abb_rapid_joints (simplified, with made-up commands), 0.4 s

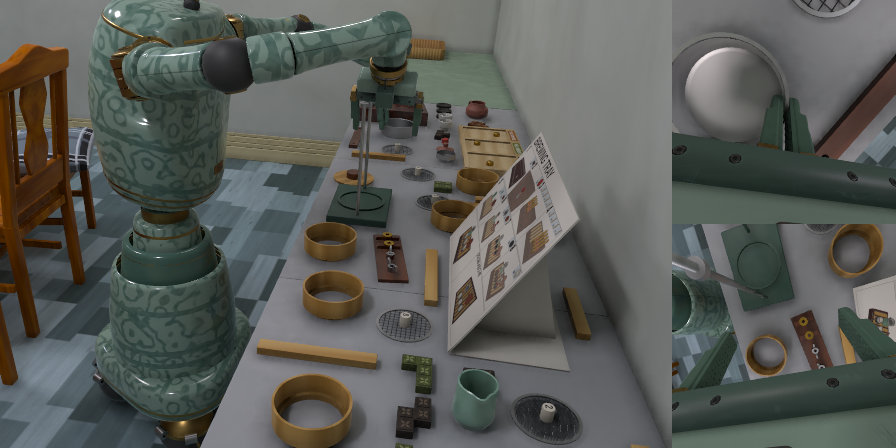R joints 118 39 -94 74 -94 103 -85, 595 -193 260, -1 39 -92, 100 -1 -1, 110. L joints 102 69 -118 54 -70 78 -110, 522 563 32, 19 -34 -92, -87 -50 1, 5. Torso joints 239. Base. Camera 701 -1390 618, -15 89 -44, 98 18 4
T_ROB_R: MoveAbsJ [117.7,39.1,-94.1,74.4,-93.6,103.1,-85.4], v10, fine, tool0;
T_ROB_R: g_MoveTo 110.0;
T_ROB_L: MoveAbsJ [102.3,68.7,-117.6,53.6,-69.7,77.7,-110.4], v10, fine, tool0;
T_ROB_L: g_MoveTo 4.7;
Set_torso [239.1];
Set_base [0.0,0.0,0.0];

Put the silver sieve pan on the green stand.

T_ROB_R: MoveAbsJ [117.7,39.2,-94.1,74.5,-93.6,103.0,-85.3], v10, fine, tool0;
T_ROB_L: MoveAbsJ [106.1,70.0,-117.9,56.0,-73.0,80.1,-108.8], v40, fine, tool0;
T_ROB_L: g_MoveTo 0.0;
